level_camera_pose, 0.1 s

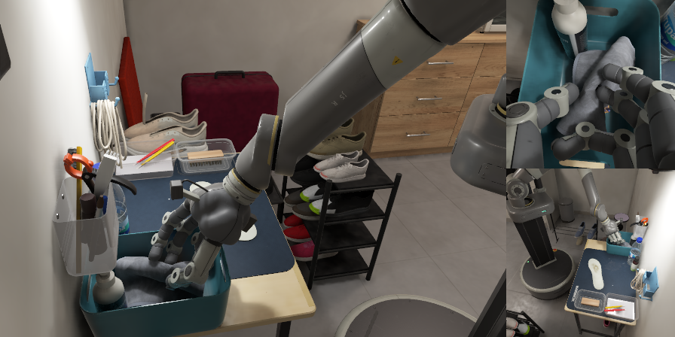R -109 514 485, -58 80 -16, -27 0 96, 22, tips 0 -28 176, 30 23 178, 0 18 177, -30 -25 119. Camera 1336, 3 54 84, 100 -5 0
R473629371442580484473500596022t500500500i500500500m500500500r500500500

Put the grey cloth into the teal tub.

R473629371442580484473500596043t500489500i500508500m500511501r500500501
